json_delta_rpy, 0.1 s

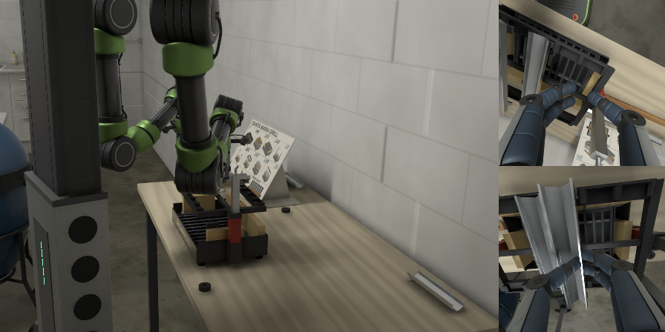R 405 177 230, 1 1 -100, -27 -96 -1, 0, tips 0 -8 145, 12 6 147, -12 6 146. L 394 367 248, 9 -15 -98, -6 99 -16, 17, tips 0 17 145, 12 -17 146, -12 -17 146. Base. Camera -461 -1259 728, 54 80 -26, 83 -56 2

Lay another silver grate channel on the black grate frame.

{"right": {"position": {"x": 0.2, "y": 0.1, "z": -1.1}, "rotation": {"roll": 0.9, "pitch": -0.6, "yaw": 0.0}}, "left": {"grip": 0.14}}
